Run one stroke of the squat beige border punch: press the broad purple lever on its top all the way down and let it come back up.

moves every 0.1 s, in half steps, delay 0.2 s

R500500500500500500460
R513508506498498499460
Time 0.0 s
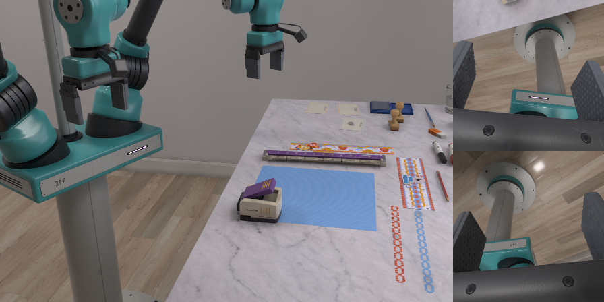C523 R438579486500600500438500422094 L522591599500600501438501422094

R532522515498492496460
R554538525498488496460
R572552534498484493460
R583558537496482492460
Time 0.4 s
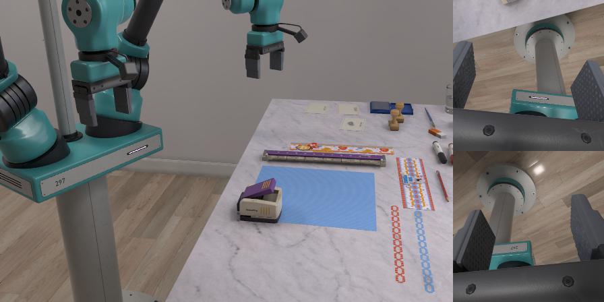C523 R443582488502600499441500419070 L522591599500600501438501422094

R584558538496482492460
R586558540496482492460
R584558538496482492462
R584558538496480489500
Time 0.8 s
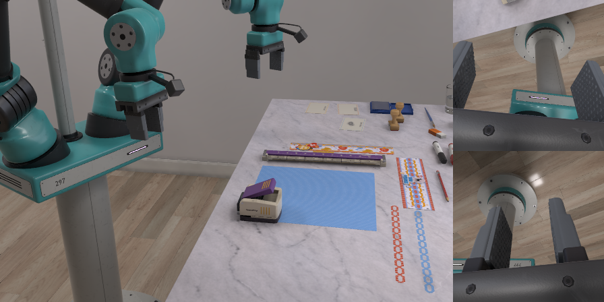C523 R463597498509600497453501412029 L522591599500600501438501422094

R583556537496482489500
R583558540496482492500
R586560540496482492500
R586558540497482490500
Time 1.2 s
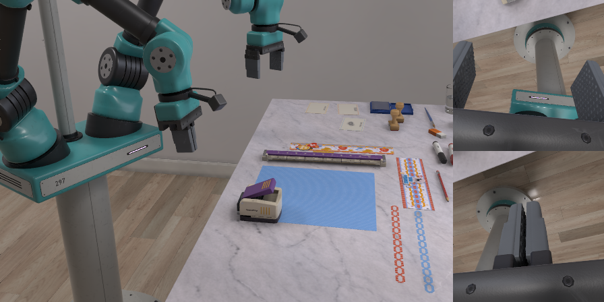C523 R481609507515599496467501406000 L522591599500600501438501422094

R582556539497482490500
R571548533496484492500
R553536524497488495500
R531520512498494496500
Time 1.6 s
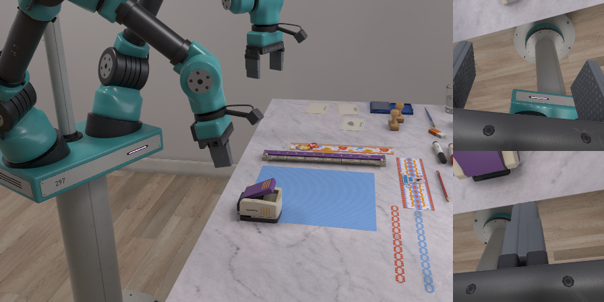C523 R497621515521598496478501402000 L522591599500600501438501422094

R513506506500498497500
hold
hold
R502500501
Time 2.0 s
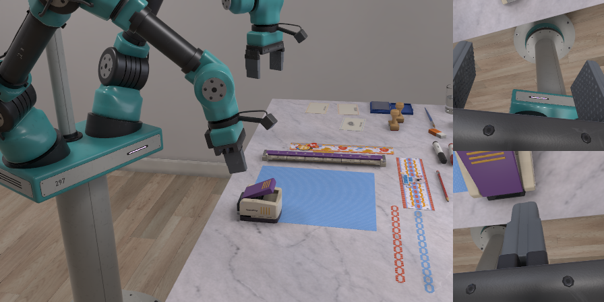C523 R503624518524597496483500402000 L522591599500600501438501422094

R519500505498500493500
R541502509497502485500
R557504515495502478500
R564508515494504475500
R563516514494504475500
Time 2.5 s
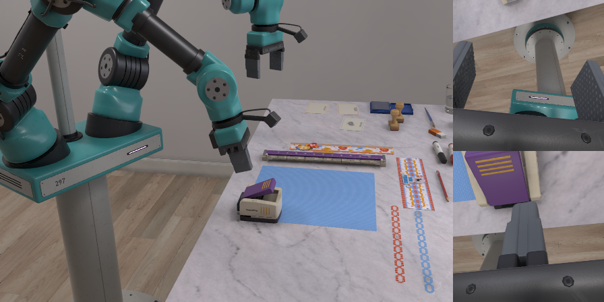C523 R508624519529595495482500402000 L522591599500600501438501422094

R551526512495502478500
R533532510497502485500
R516534505499500492500
R507532501499500494500
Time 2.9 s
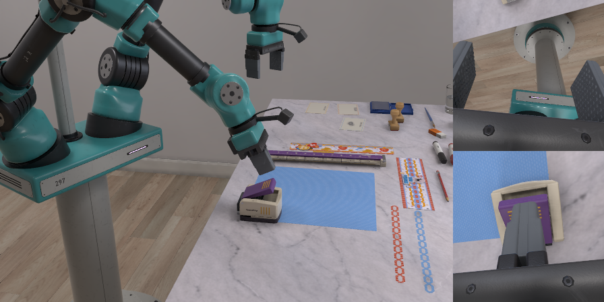C523 R520628523545589490480499402000 L522591599500600501438501422094

R506532499
R507530498
R508532496
R508536496
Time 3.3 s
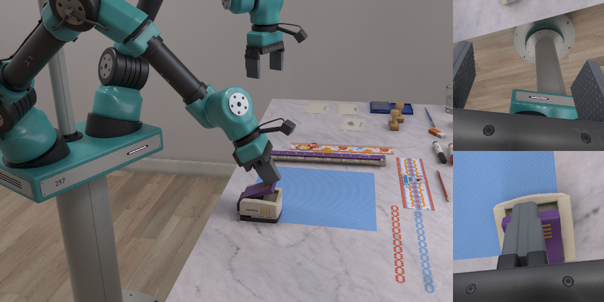C523 R523635524549586489479500402000 L522591599500600501438501422094

R507538498
R504538498
R501536498
R500530500502500501500
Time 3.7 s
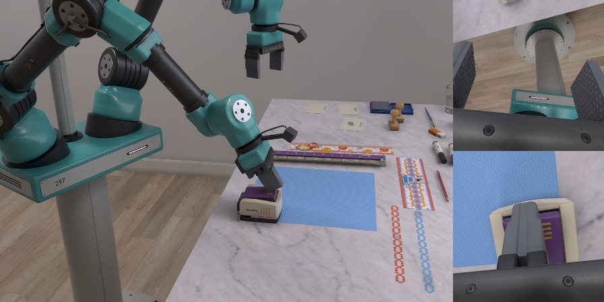C523 R524639523549586489479500402000 L522591599500600501438501422094

R500532500
hold
hold
R501520498
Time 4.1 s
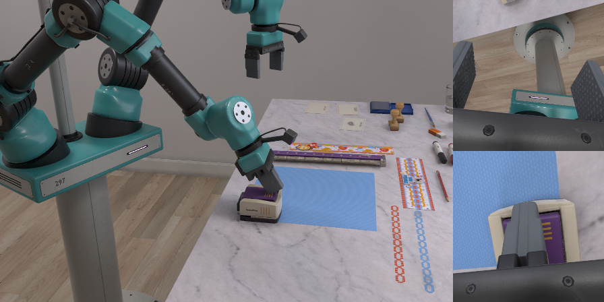C523 R524639523550586489479500402000 L522591599500600501438501422094

R501506498
R498492499
R494486501
R494482501
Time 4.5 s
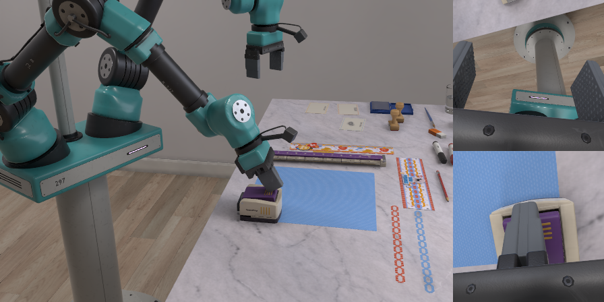C523 R524637523549586490479500402000 L522591599500600501438501422094

R493476499499500502540
R491464498499500504540
R487448500501500508540
R471444511504500511540
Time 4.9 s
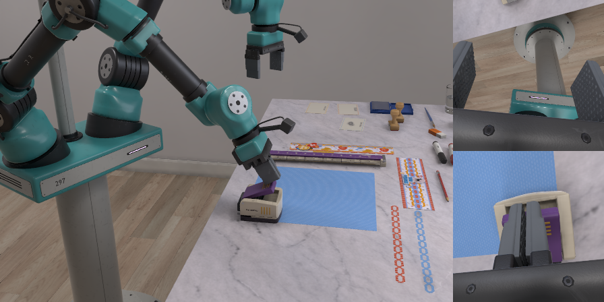C523 R522630523548587489479500402011 L522591599500600501438501422094

R452444513504500514540
R439452516503500515540
R432462518503500515540
R431470517503500515540
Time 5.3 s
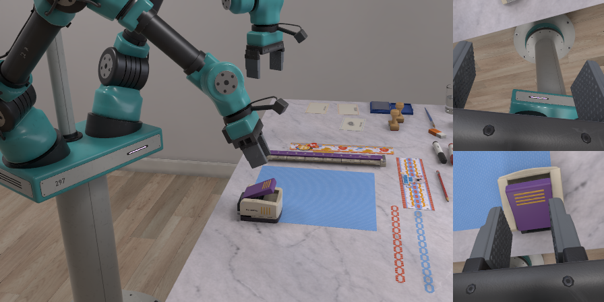C523 R513619526540591492479500402047 L522591599500600501438500422094

R434476516504500514538
R446484514504500511500
R459490511501500508500
R477494507501500506500
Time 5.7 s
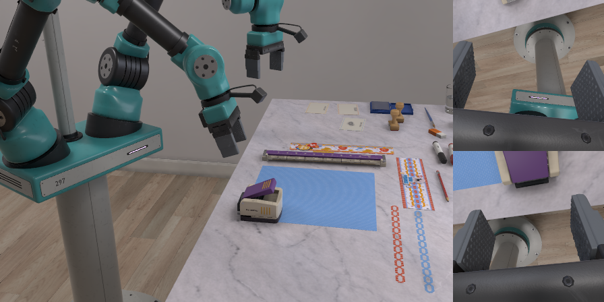C523 R499614529531595494479501402083 L522591599500600501438500422094

hold
hold
hold
hold
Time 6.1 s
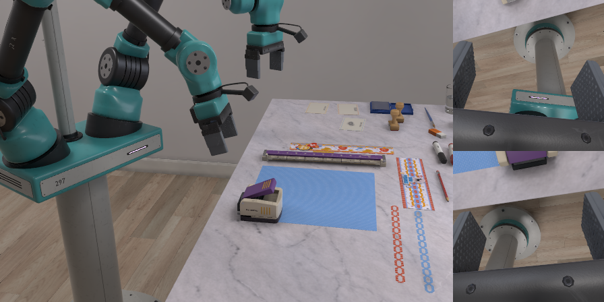C523 R496613529529596494479500402094 L522591599500600501438501422094

hold
hold
hold
hold
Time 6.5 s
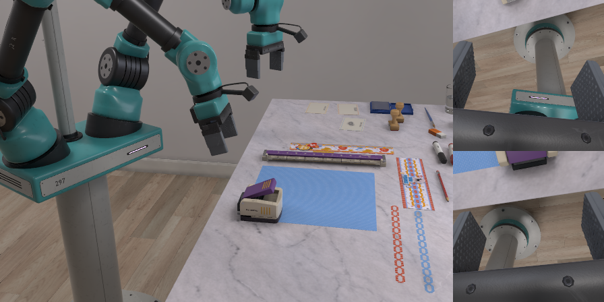C523 R496613529529596494479500402094 L522591599500600501438501422094

hold
hold
hold
hold
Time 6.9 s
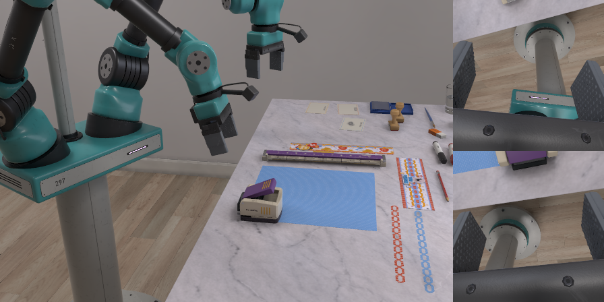C523 R496613529529596494479500402094 L522591599500600501438501422094

done
